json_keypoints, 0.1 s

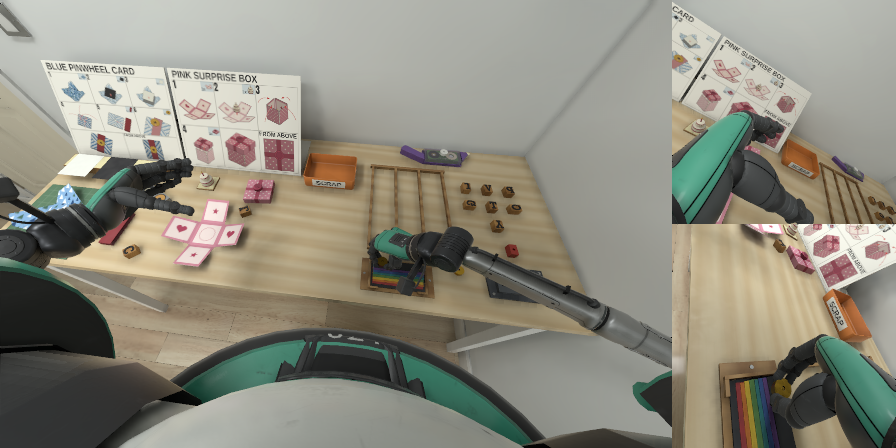R 350 -79 45, 0 0 -100, 62 79 0, 16, tips 15 32 123, 23 62 125, 5 65 125, -10 43 56, -22 41 51. L 349 321 285, 43 -84 -33, -90 -44 -4, 96, tips 15 12 123, 21 -106 124, 4 -106 125, -13 -107 122, -28 -104 102. Base. Camera 80 9 618, 55 7 -84, 12 -99 0
{"right": {"points": [350.3, -78.7, 164.8, 339.3, -93.3, 44.8, 361.5, -65.0, 44.7], "thumb": [15.2, 32.4, 123.4], "index": [23.2, 61.7, 124.7], "middle": [5.2, 65.1, 125.1], "ring": [-9.8, 43.1, 56.0], "little": [-21.8, 41.5, 50.6]}, "left": {"points": [298.1, 422.2, 325.3, 297.2, 295.8, 283.1, 401.2, 346.9, 287.1], "thumb": [15.0, 12.0, 123.1], "index": [21.1, -105.6, 124.2], "middle": [4.0, -106.2, 125.3], "ring": [-12.6, -106.9, 121.5], "little": [-28.1, -104.4, 102.2]}, "base": [0.0, 0.0, 0.000]}

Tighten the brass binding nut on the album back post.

{"right": {"points": [351.8, -80.3, 163.6, 344.6, -88.6, 43.7, 359.3, -73.5, 43.6], "thumb": [17.5, 60.3, 111.4], "index": [21.1, 48.4, 120.2], "middle": [5.1, 48.4, 117.9], "ring": [-9.8, 42.6, 55.7], "little": [-21.5, 41.5, 50.5]}, "left": {"points": [298.3, 421.8, 325.5, 297.4, 295.4, 283.1, 401.4, 346.6, 287.2]}, "base": [-0.1, 0.1, 0.000]}
